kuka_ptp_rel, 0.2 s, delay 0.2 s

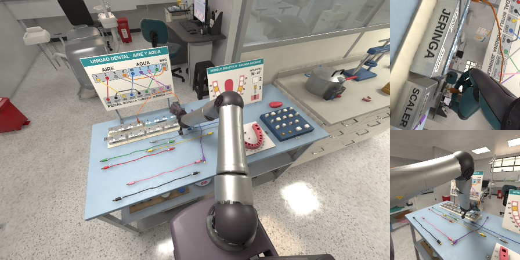R joints 22 74 32 78 -4 -39 -103, 798 -42 887, 72 -57 -40, 64 77 6, 2, tips 17 35 106, 18 58 108, 6 45 62, -10 43 55, -22 42 50. Torso joints 725. Base. Camera 16 128 1606, 60 -21 -77, -33 -94 0

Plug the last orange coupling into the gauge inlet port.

PTP_REL {A1 -0.77, A2 -0.19, A3 -0.87, A4 -0.53, A5 1.73, A6 1.54, A7 -0.90}
GRIP(0.0)
